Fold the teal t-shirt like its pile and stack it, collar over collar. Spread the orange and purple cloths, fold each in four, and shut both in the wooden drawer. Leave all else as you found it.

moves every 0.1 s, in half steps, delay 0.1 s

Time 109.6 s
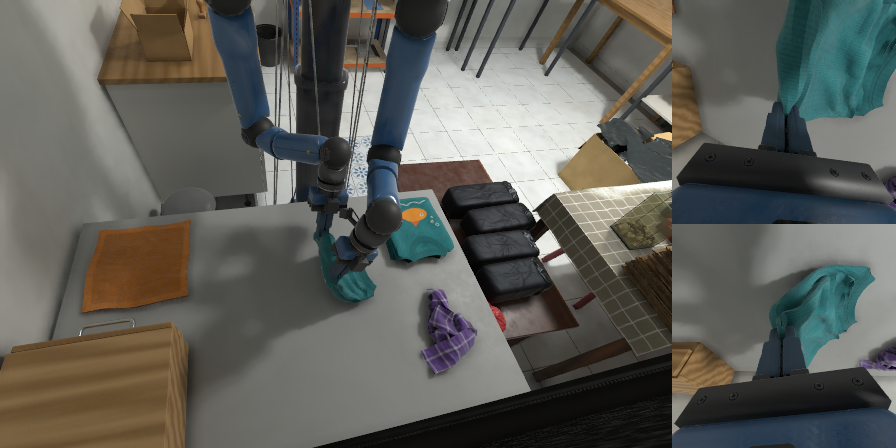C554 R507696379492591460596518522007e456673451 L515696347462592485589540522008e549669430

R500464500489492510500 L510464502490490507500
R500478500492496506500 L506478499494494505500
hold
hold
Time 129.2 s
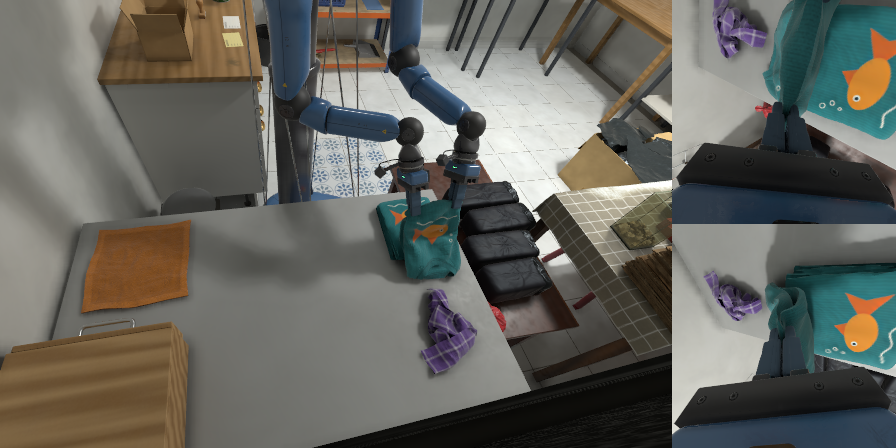C554 R573691397525584452480553583007e481641446 L604691406501584445472553580007e564637507

hold
R499502503498500501500 L499502503
R496514515496500500500 L496516515496500500500
R492528530492500502500 L492530530493500499500
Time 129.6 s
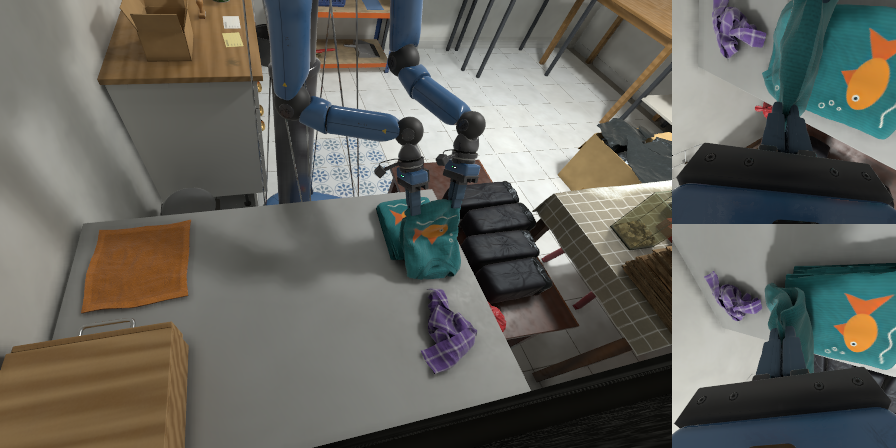C554 R573692397525584451480553582007e481641446 L604692406501583445472553580007e563637507

R489536538489500501500 L490534540491500500500
R488536541491500500500 L488534541490500498500
R488536541491500500500 L489536538490500498500
R488536536489500501500 L491536537490498498500
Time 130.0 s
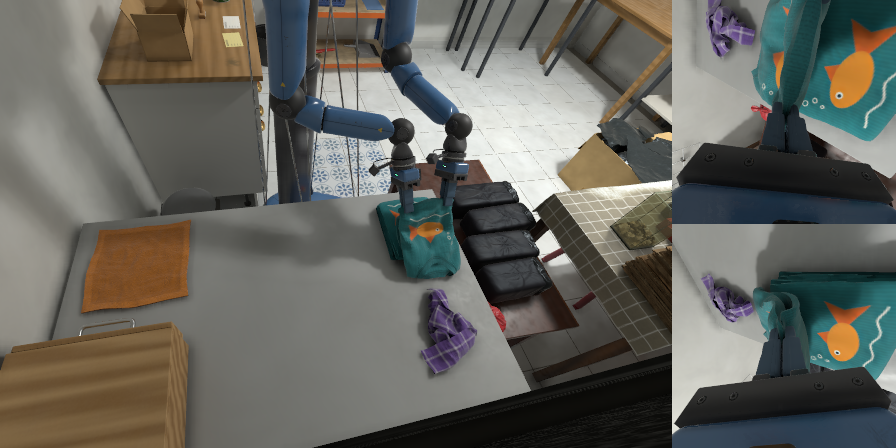C554 R571699406524580446480559578007e478641446 L601700415502580439473559576007e559640516

R489534534491500500500 L490534536491498500500
R491530533492502497500 L491530533491500500500
R492528530492502497500 L492528530490500498500
R492526530491500500500 L492528530490498498500
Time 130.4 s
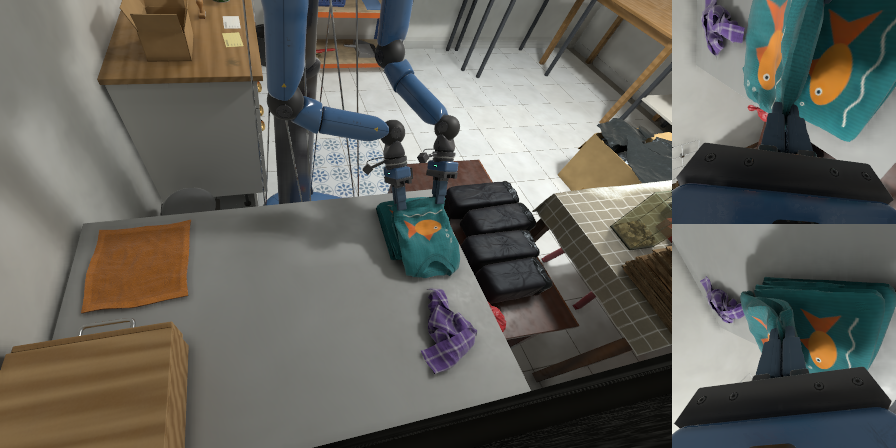C554 R568707413524576440482565574007e477641446 L600707422502575434473564572007e555641523

R492524530491498500500 L492526530492498497500
R493524528492500497500 L491522528492500497500
R492522526494500496500 L492522526493500499500
R492522526493500499500 L494522525493498499500
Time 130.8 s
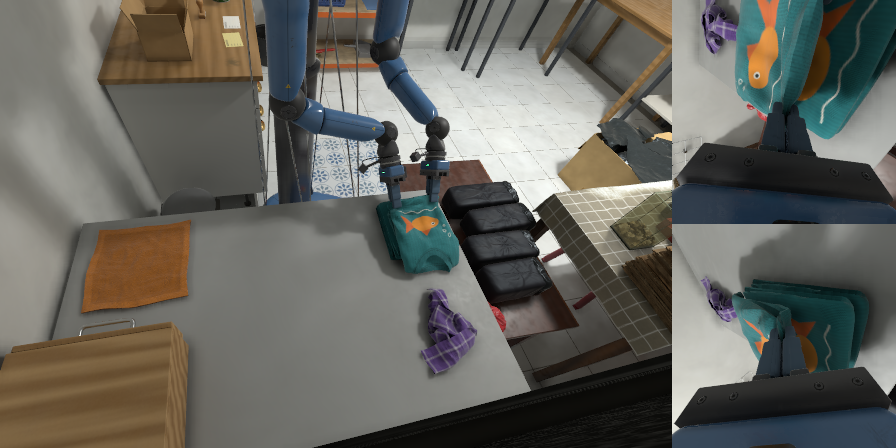C554 R567712419526572435483569570007e478641445 L598712428504571429474569568007e551641529

R493520523493500499500 L493520523492498497500
R497516521495500498500 L494516520492500497500
R498510514497500499500 L496510515
hold
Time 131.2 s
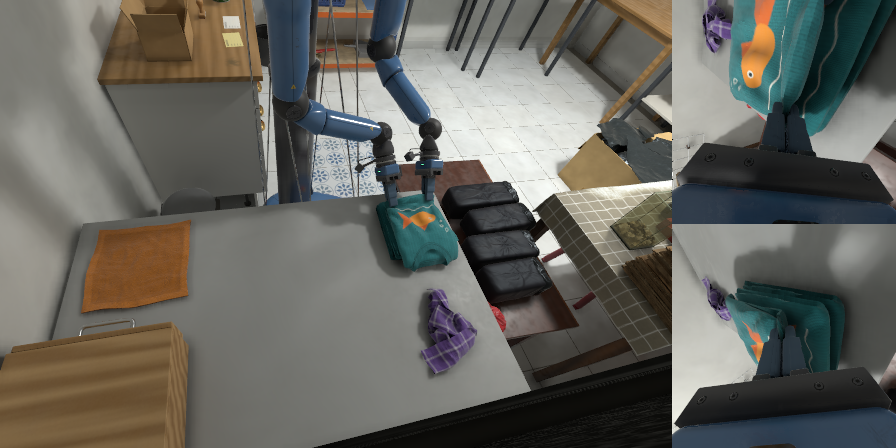C554 R566716424527568432484573567007e480641445 L596717433506567426474573564007e548641532

hold
hold
hold
hold
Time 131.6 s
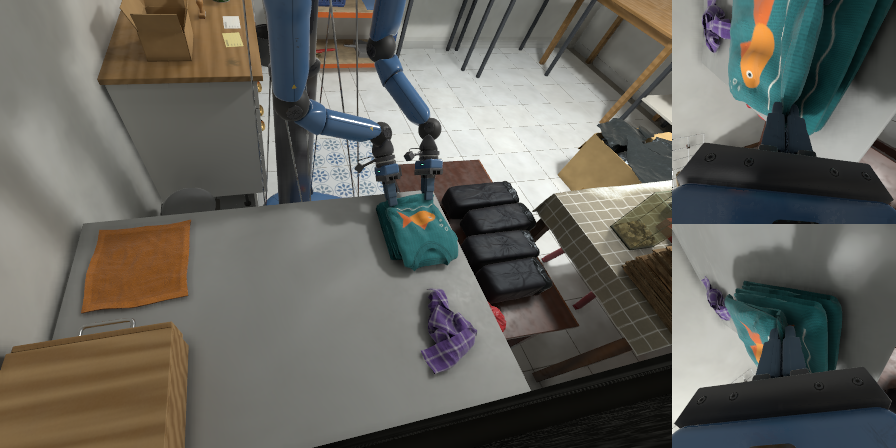C554 R565717424527568432484573567007e481641445 L596717433506567426475573564007e548641532

hold
hold
R498500501498500501500
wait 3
R500498500
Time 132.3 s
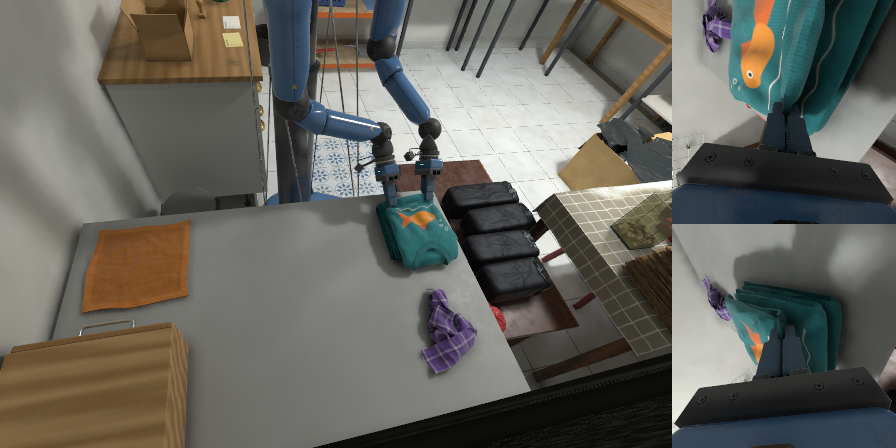C554 R565717425526568432484573566007e481641445 L596717433506567426475573564007e548641532

hold
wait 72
R498502505497500499500 L498500505497500499500
R496504511495500498500 L496502511496500500500
R497504512 L496504515496500500500
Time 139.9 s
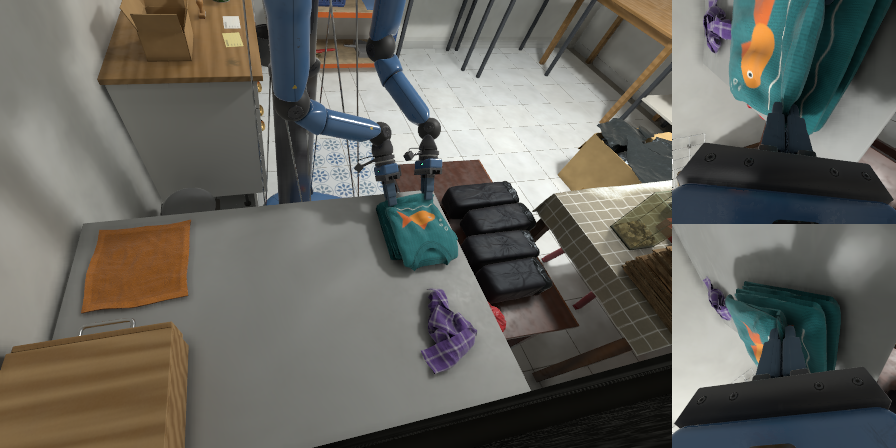C554 R565717425527567431484574565007e481641445 L596717434506566425475574563007e548641533

R498502514497500499500 L498504514495498498500
R498502514495500498500 L497504512
R497502512495500498514 L496504511497500499514
L499502507
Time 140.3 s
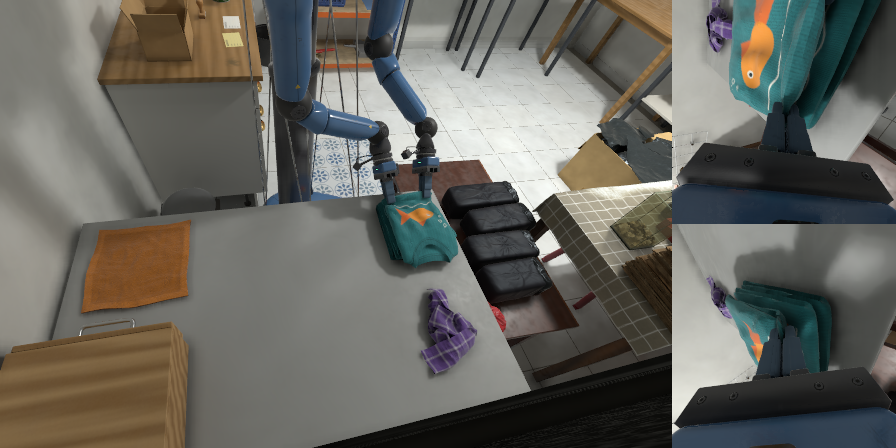C554 R564718428527564428485576563007e482641446 L595718437507564423475576561007e546641535

L499500503498500501500
hold
hold
hold
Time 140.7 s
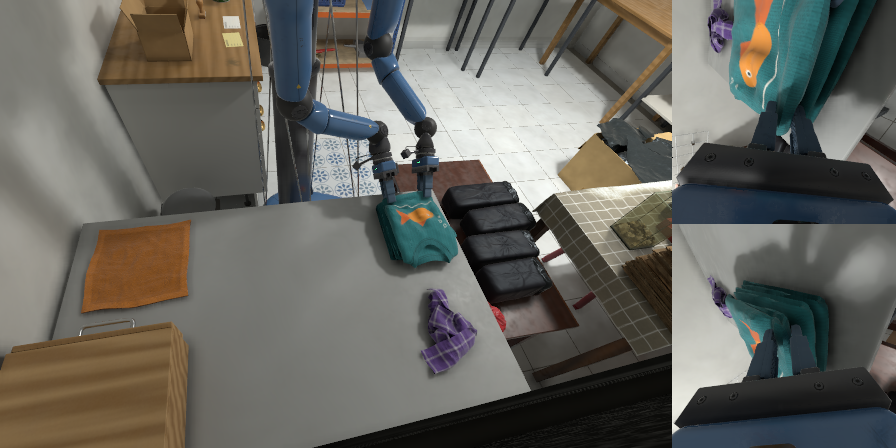C554 R564718429527564428485577563021e483641446 L595718437507563423475576560021e546641535

hold
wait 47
R479500503504500503500 L496498520
R460500505506500504500 L494498538
R456498505506502504500 L493496543
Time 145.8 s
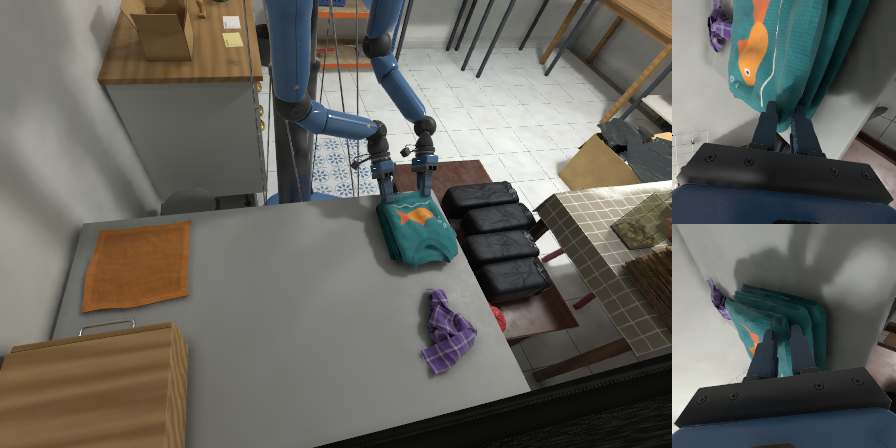C554 R561718429527566429484575564021e481641445 L595718440507563423475576560021e545641536

R460496503507502506500 L495492536
R465494501507500506500 L496490524
R471492498506500504500 L499490516502500499500
R474488497511500504500 L501482506510502502500
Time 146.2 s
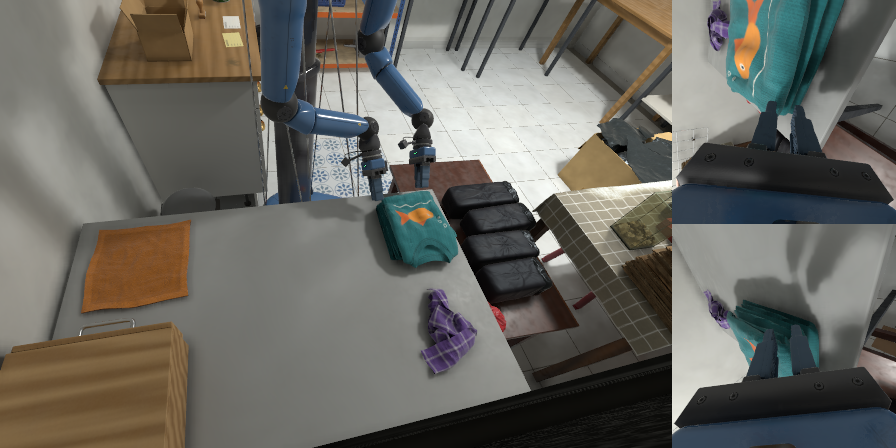C554 R553717429524570433482571568021e473641442 L594716447507563423475576560021e539640540

R475480494517500503500 L501474502518502505500
R478468495520498500500 L500464500523502507500
R478460495522496499500 L500454500525502506500
R480454496520498500500 L503448501525502506500
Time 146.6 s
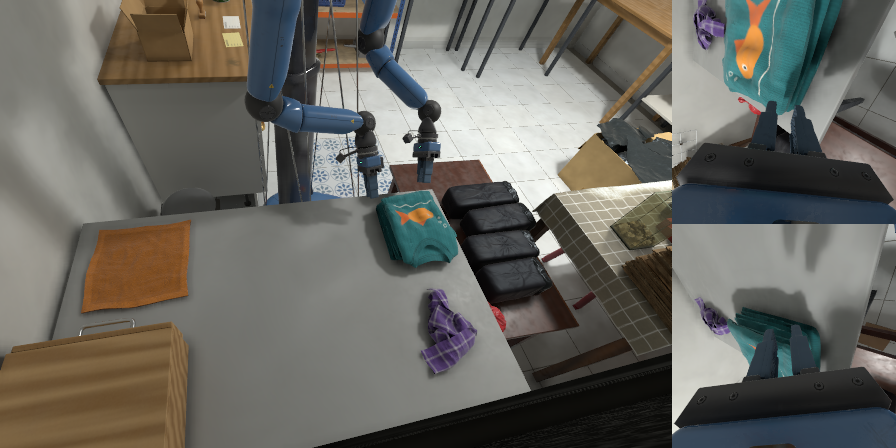C554 R548711428524578443480562576021e464639439 L594709448503573432473566570021e539640541

R482450495520498500500 L502446499522502505500
R485448492522496499500 L501446493524500504500
R486446484521496497500 L499444483525500502500
R488442475521498497500 L495440469525500502500
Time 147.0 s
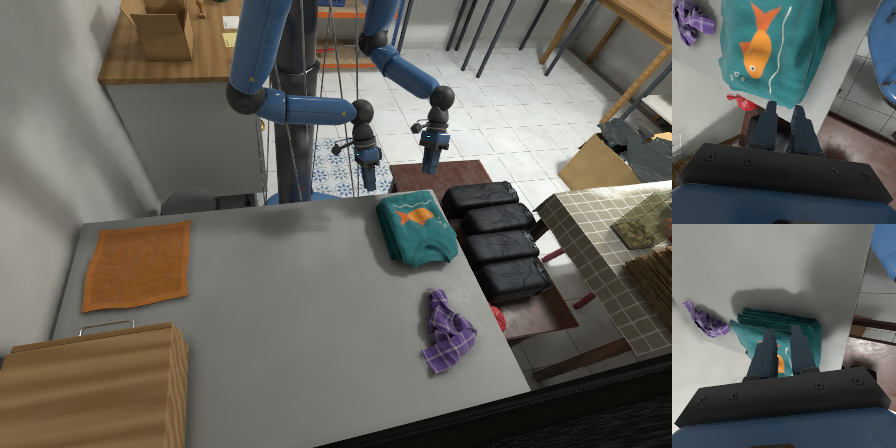C554 R544700427525587457479548585021e452636441 L594697447500585447472551581021e542640539

R491438467522498499500 L492436455525500502500
R495432460522496499500 L490434445525502502500
R497434461521496497500 L490436445522502501500
R500460476 L495460465513500500500
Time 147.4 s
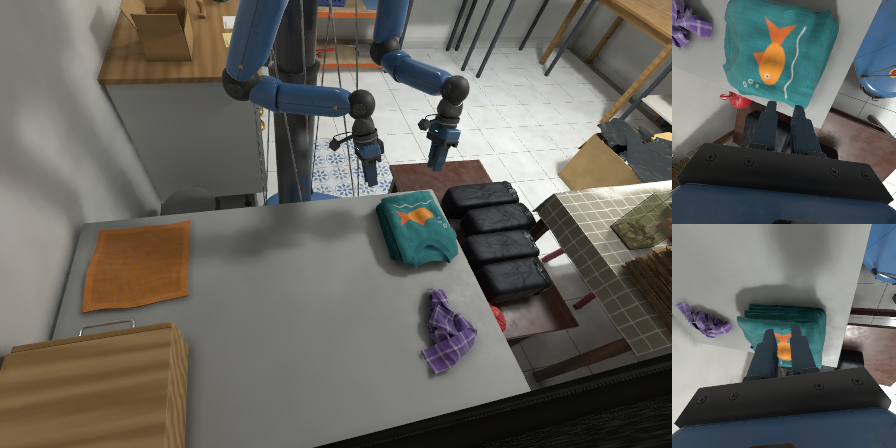C554 R542686420528592473477534591021e448634452 L592683437499593464472535589021e551641528

R500486491 L498486490
R499498498500500500500 L498498501
hold
hold
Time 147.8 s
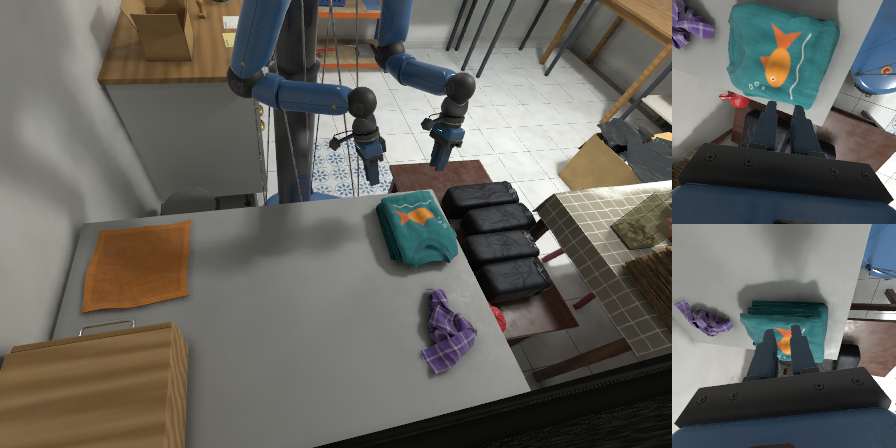C554 R542682417529593476477531592021e450634457 L592680434499595467472531591021e555641522

hold
B501500495
R500500500 B502499486
B503498475
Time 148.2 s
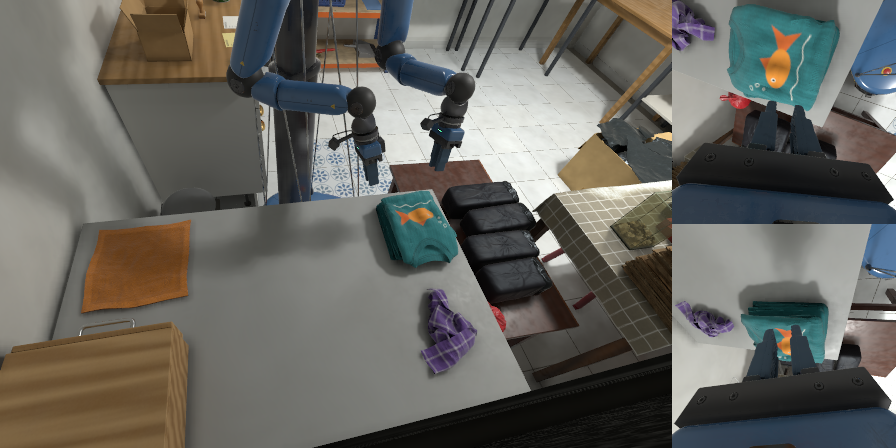C554 R541682417528593476478531593021e450634457 L591680433499594467473531591021e555641522

B505497466
B506496457
B507496449
B508495442
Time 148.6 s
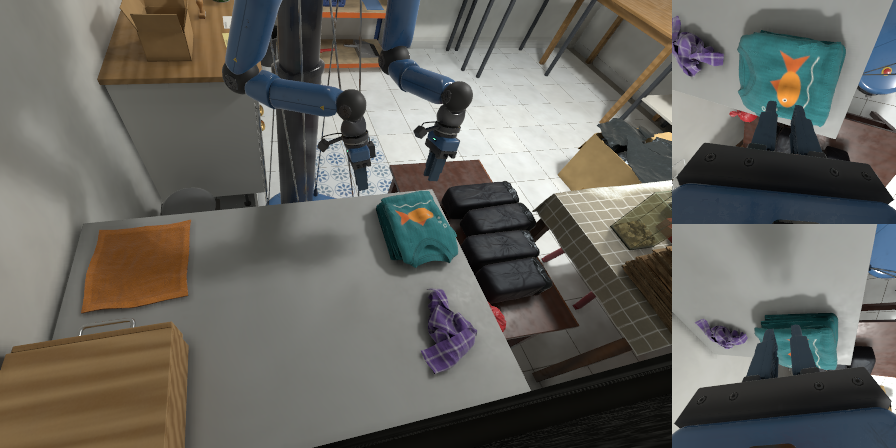C554 R532682410525593473489531594021e446634460 L584680421495594467483531593021e557641514

B509495436
R500500500 B510494430
B510494426
B510493423
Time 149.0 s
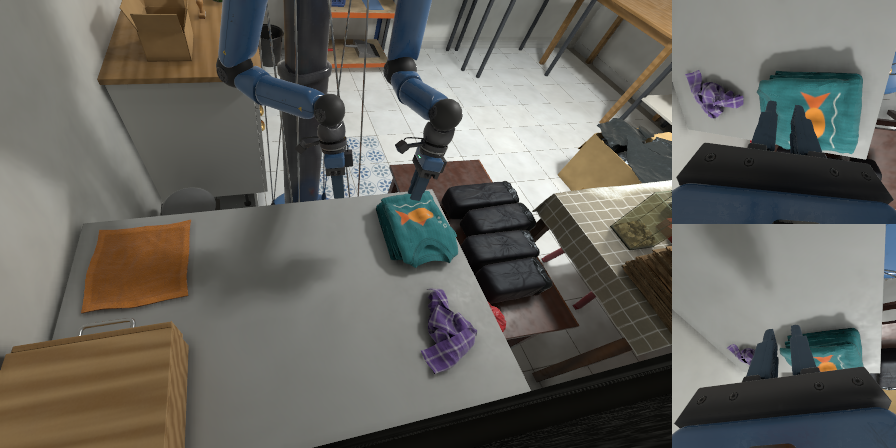C554 R515682401519593468508531595021e441634467 L567680401489594469503531595021e560641498

B510493421
B511493421
B511493423
B510494425
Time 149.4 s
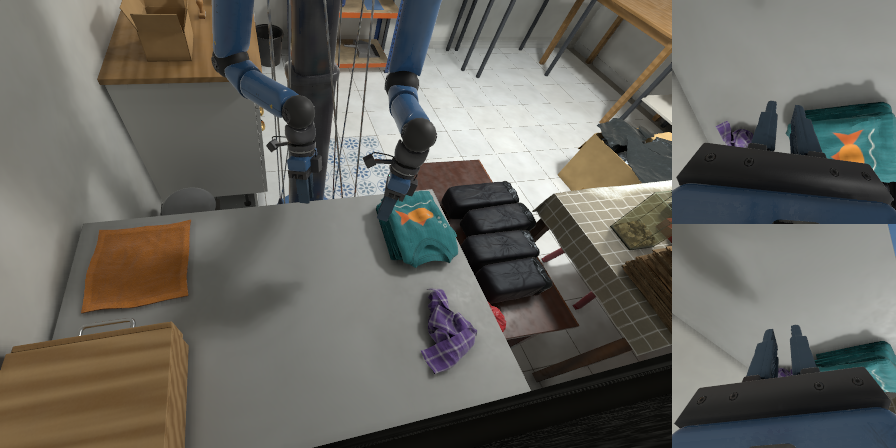C554 R492682395511593465531531590021e436634477 L543680382482594473526531591021e560641479

B509494428
B509494433
B508495440
B507496447
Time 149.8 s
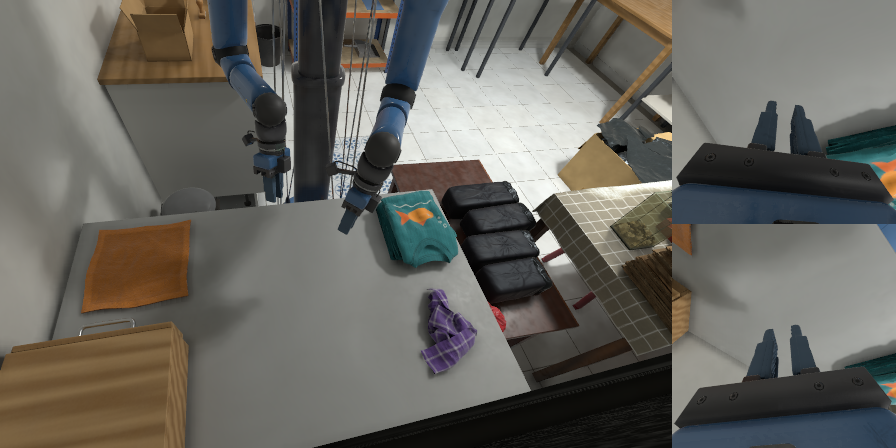C554 R471682395503593463549531581021e434634487 L518680371476594478545531584021e555641461

B506496454
B505497463
B504498472
B503499482
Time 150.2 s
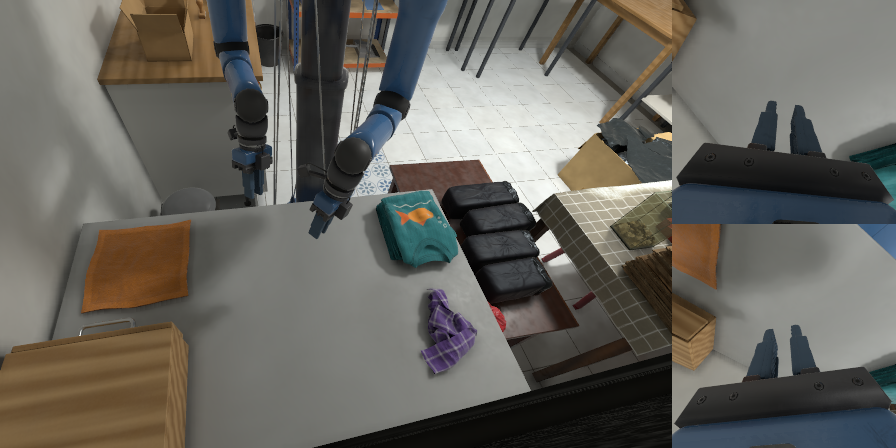C554 R458682397498593463560531574021e434634494 L501680367474595481555531577021e550641451

B501499492
hold
hold
hold
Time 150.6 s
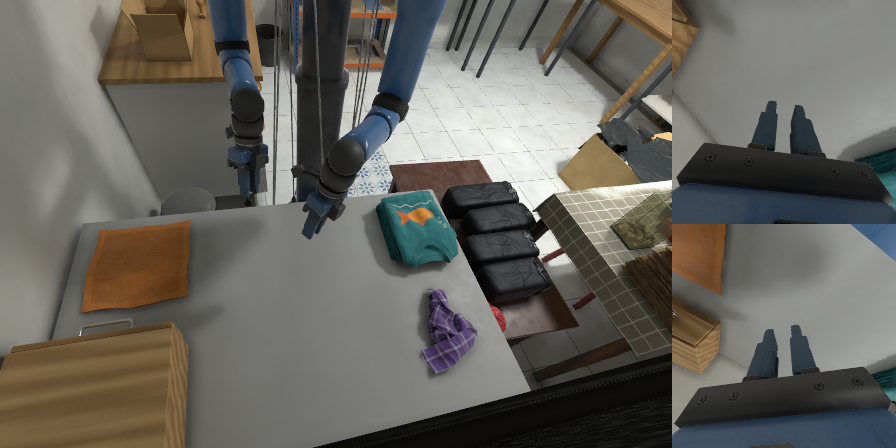C554 R456682398497593463561531573021e434634496 L499680367473594481557531576021e548641449

hold
hold
R500502500 L500502500
R500510500e500510500 L500510500e500510500
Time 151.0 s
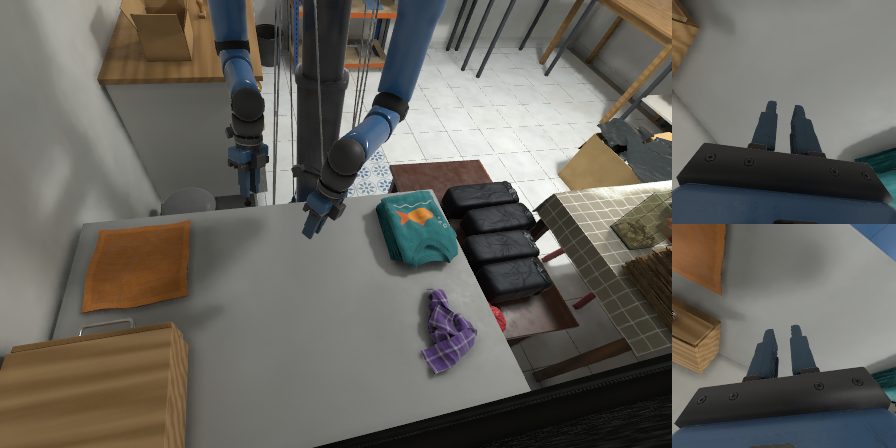C554 R456682398497593463561531573021e434634496 L499680367473594481557531576021e548641449

R500522500e500524500 L500522500e500524500
R500534500e500536500 L500534500e500536500
R500546500e500540500 L500544500e500540500
R500552500e500540500 L500552500e501542502
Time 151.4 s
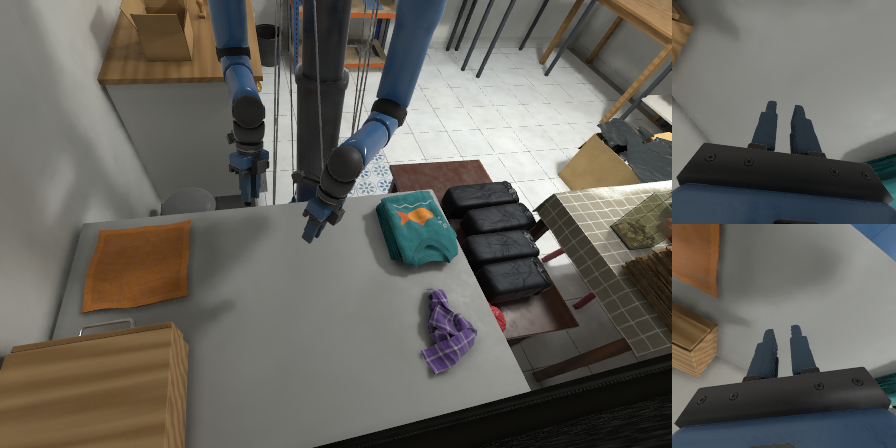C554 R456689398497593463561531573021e434639496 L499686367473594481557531576021e548645449

R500546500e500540500 L500546500e501540502
R500538500e500540500 L500540500e500540500
R500538500e500540500 L500538500e500540500
R500538500e500540500 L500538500e500540500
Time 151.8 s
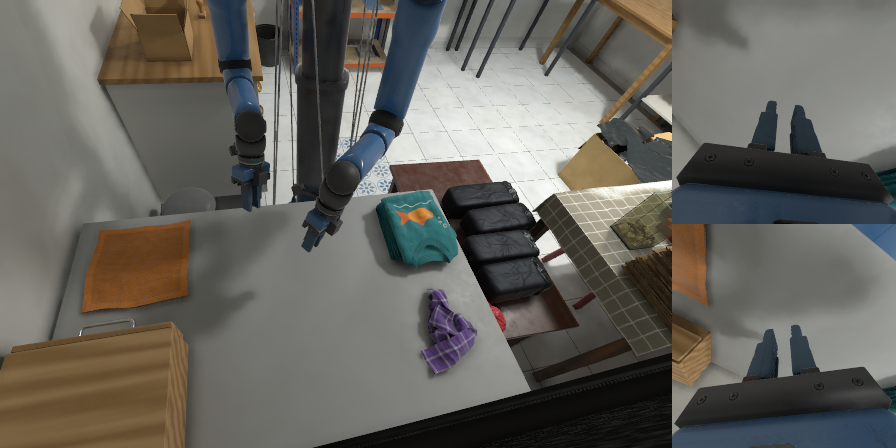C554 R456699398497593463561531573021e434648496 L499696367473594481557531576021e548654449

R500538500e500540500 L500538500e500540500
R500538500e500540500 L500538500e500540500
R500538500e500540500 L500538500e500540500
R500538500e500540500 L500538500e500540500
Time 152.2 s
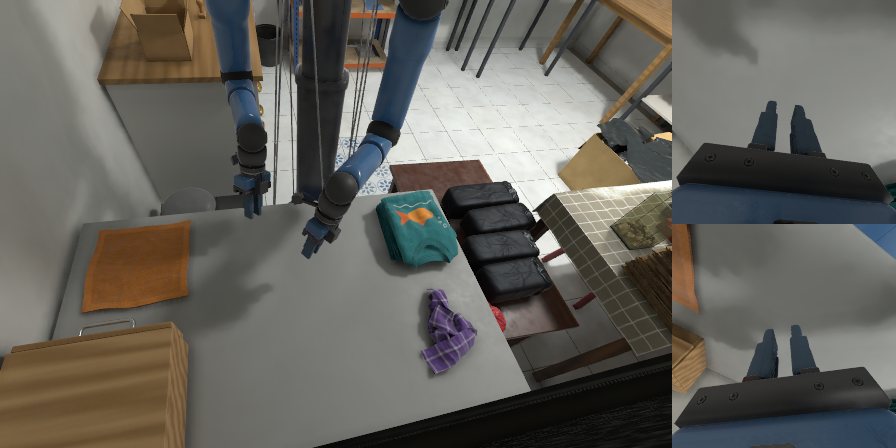C554 R456708398497593463561531573021e434657496 L499705367473594481557531576021e548663449

R501538502e500540500 L500538500e500540500
R501536502e500540500 L500536500e500540500
R500530500e500540500 L500530500e499540498
R500518500e502530499 L500516500e499528498
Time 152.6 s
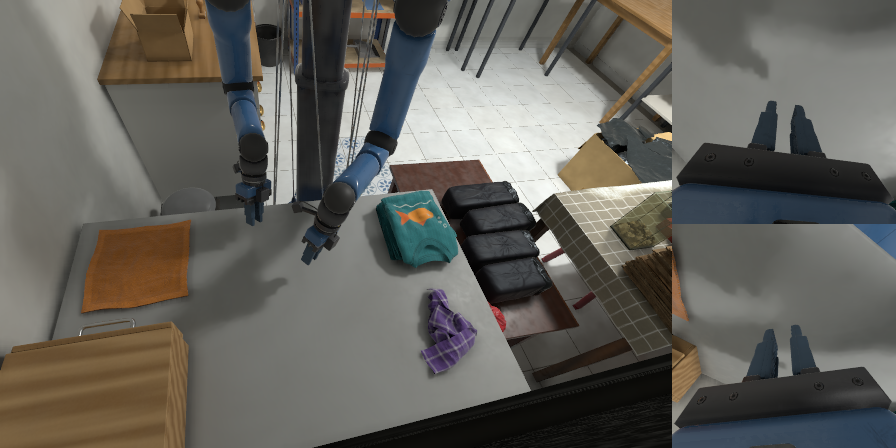C554 R456716398497593463561531573021e434666496 L499714367473594481557531576021e548672449

hold
L500500500
R500500500
hold
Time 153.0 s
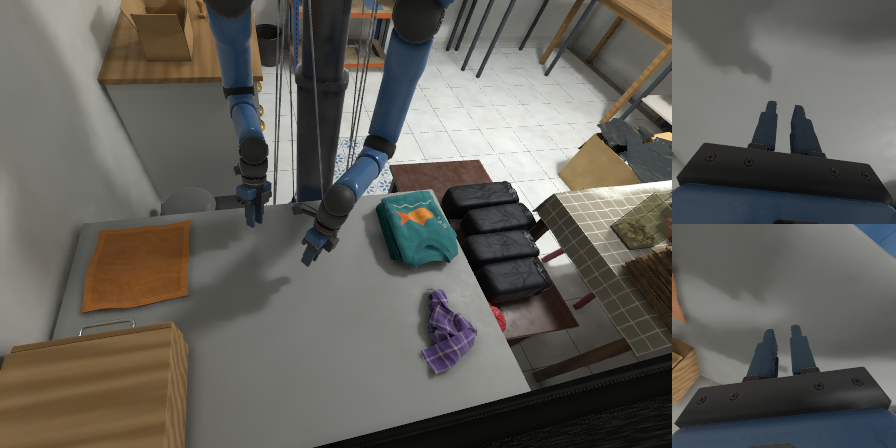C554 R456717398497593463561531573021e434669496 L499715367473594481557531576021e548676449

hold
L532492483498506490503
L564484466496510482505
L575482456495512480500
R500500500 L575484456494512478500
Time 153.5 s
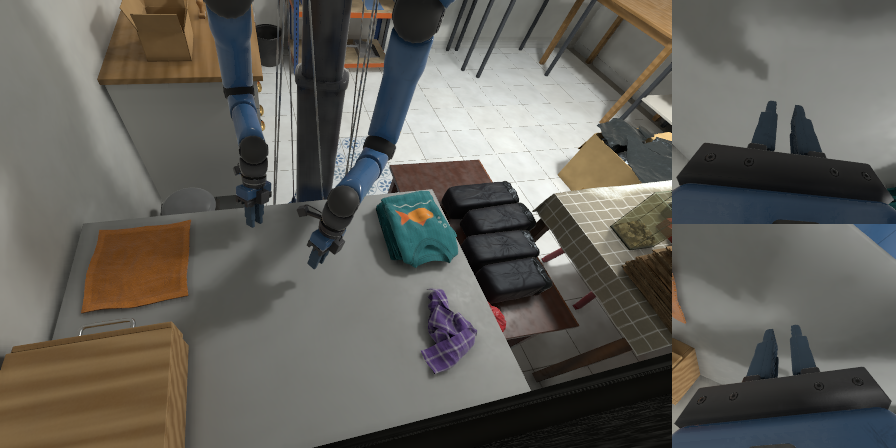C554 R456717398497593463561531573021e434669496 L506713363478596481562529573026e548676447

L575486456494512478500
L574486455494512478505
L573488453493512477500
L572490451492512477503
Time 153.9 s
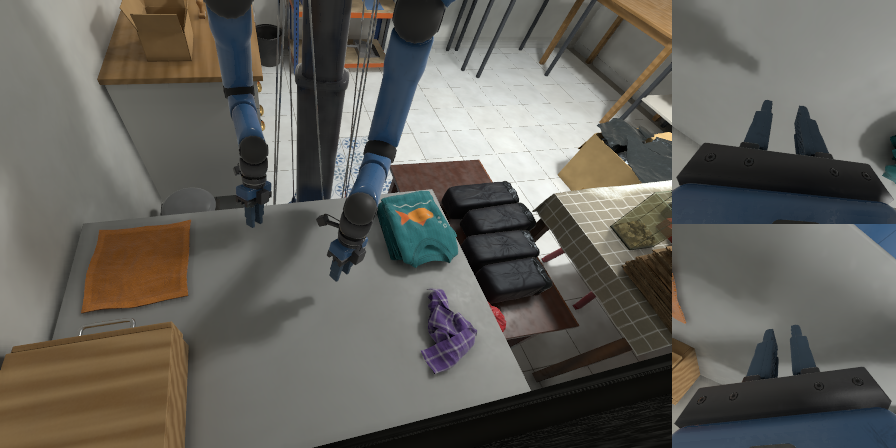C554 R456717398497593463561531573021e434669496 L522710354492597478572521566031e548675440

L573494453494512478500
L572496451495512480500
L572498451495514485500
L571500449496514491500
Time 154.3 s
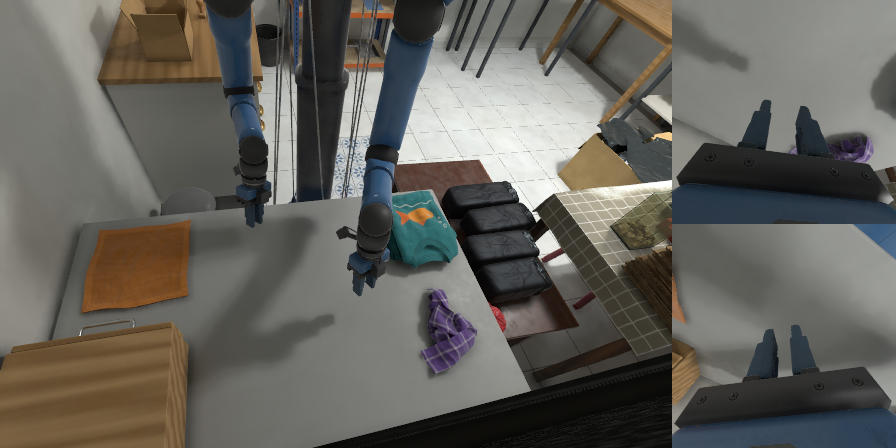C554 R456717398497593463561531573021e434669496 L538708343505596474581511557034e548673434

L571500449497514495500
L570500447497514495503
L569502446495514494500
L569502446497514493504
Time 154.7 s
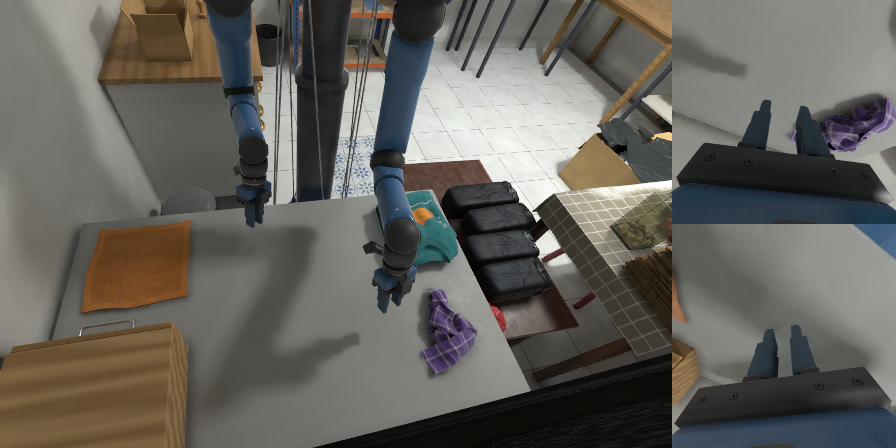C554 R456717398497593463561531573021e434669496 L554708332507596472588508548034e551671426

L571504445497514495500
L571506445497514495500
L570508443497514495500
L563508446497514495500
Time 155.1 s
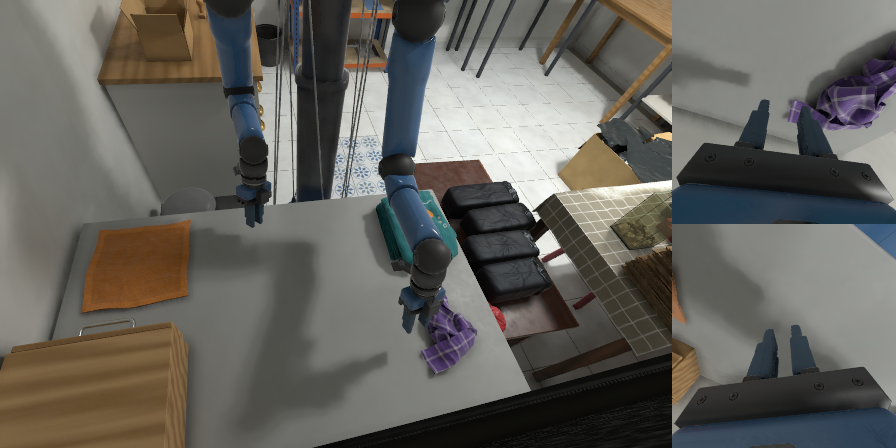C554 R456717398497593463561531573021e434669496 L570710319508595469593505538038e557666416

L538504469
L513500490497502499500
hold
hold
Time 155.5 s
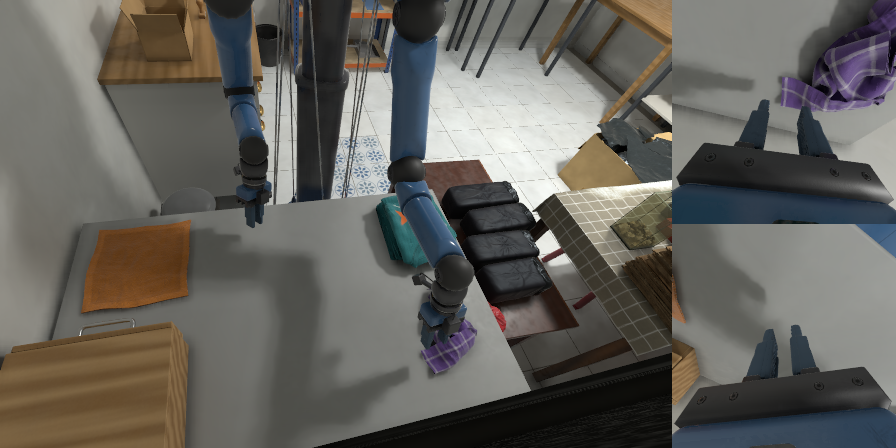C554 R456717398497593463561531573021e434669496 L579711312508594467595503531038e561663409

hold
hold
L502522495505496497500
L505544491510494498496
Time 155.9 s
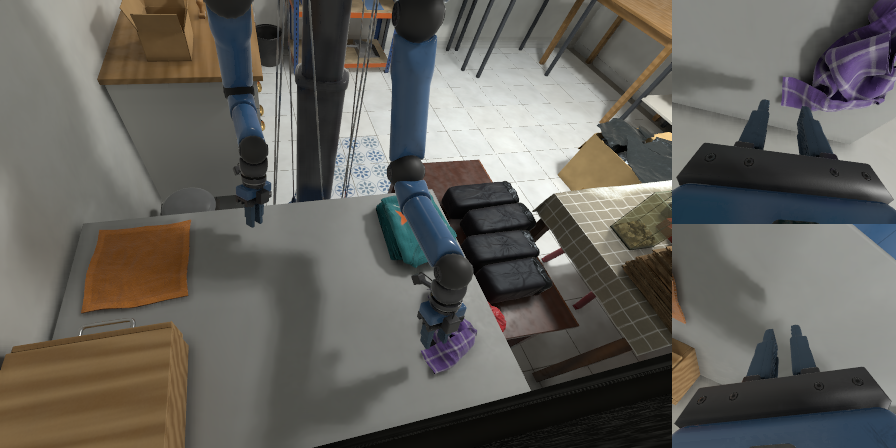C554 R456717398497593463561531573021e434669496 L579711312508594467595503531038e560663410

L504548489510492498500
L505544491510492498500
L504538494510492498500
L503532496508492498500
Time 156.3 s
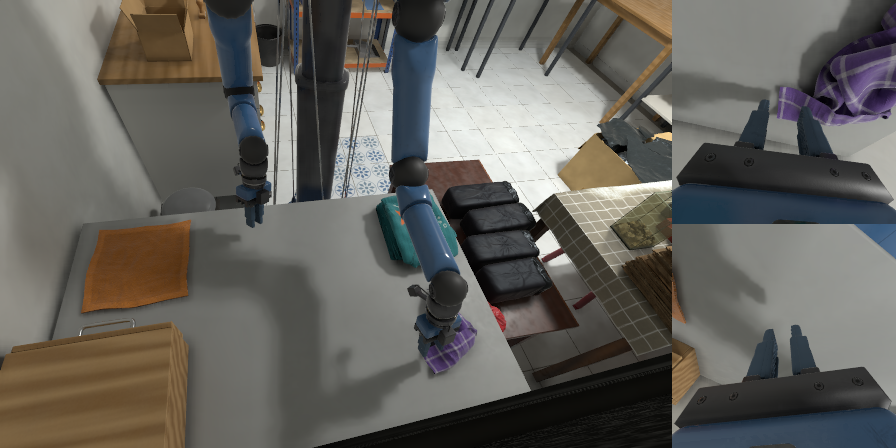C554 R456717398497593463561531573021e434669496 L580721310511596474593499537037e561658403

L501526497506494499496
L500522500
L500520500501500502500
L501518502
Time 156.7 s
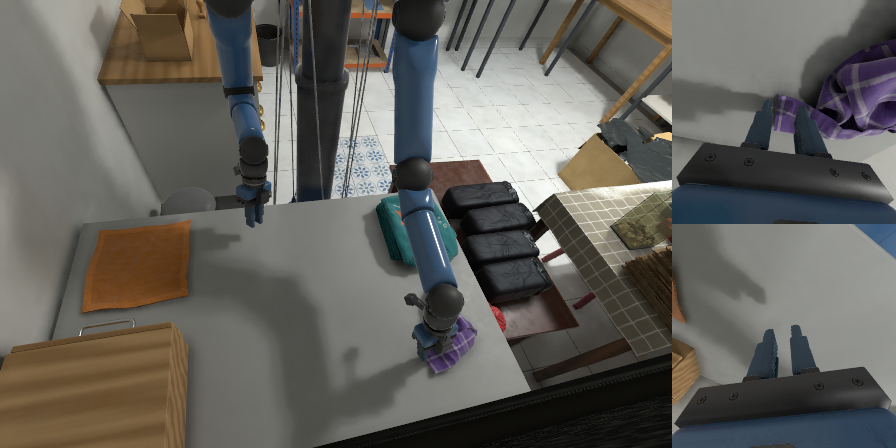C554 R456717398497593463561531573021e434669496 L580727309513597480591496541030e561654398

L503514501
L502510499502500499500
L500504500
hold
